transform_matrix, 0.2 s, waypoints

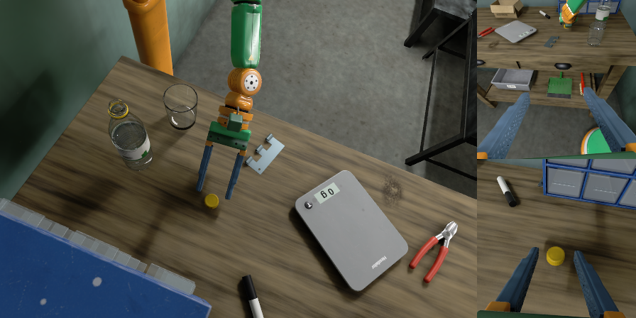R 426 -492 35, 18 -80 -58, -98 -21 -1, 52. L 357 85 199, 20 -80 -56, -97 -26 2, 80. Camera 495 -682 645, -8 41 -91, 88 45 12
right matrix: 0.116 -0.977 0.178 0.426 -0.566 -0.212 -0.797 -0.492 0.816 -0.008 -0.578 0.035; gripper: 0.052
left matrix: 0.161 -0.966 0.201 0.357 -0.541 -0.256 -0.801 0.085 0.826 0.021 -0.564 0.199; gripper: 0.080

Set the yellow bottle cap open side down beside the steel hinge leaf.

right matrix: 0.116 -0.977 0.180 0.428 -0.566 -0.214 -0.796 -0.504 0.816 -0.010 -0.577 0.025
left matrix: 0.160 -0.966 0.201 0.357 -0.541 -0.256 -0.801 0.085 0.826 0.020 -0.564 0.199
